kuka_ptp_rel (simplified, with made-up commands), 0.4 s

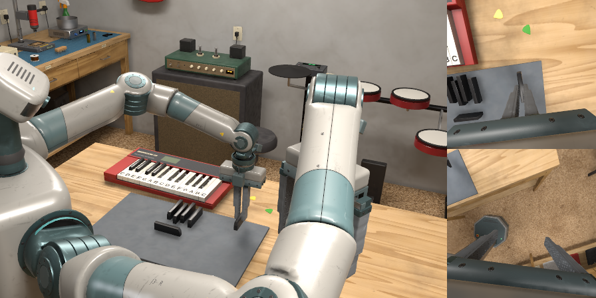R joints 165 72 -128 110 -58 115 -142, 387 -481 1272, 0 0 -100, 0 -100 0, 128. L joints 101 12 -115 74 -73 71 85, 698 47 932, 0 0 -100, 47 -88 0, 11. Torso joints 710. Base. Camera -163 -900 1776, 57 69 -44, 78 -63 2

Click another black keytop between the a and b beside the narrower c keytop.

L: PTP_REL {A1 2.11, A2 8.28, A3 -0.93, A4 4.82, A5 -0.68, A6 0.34, A7 -3.77}
L: GRIP(0.0)
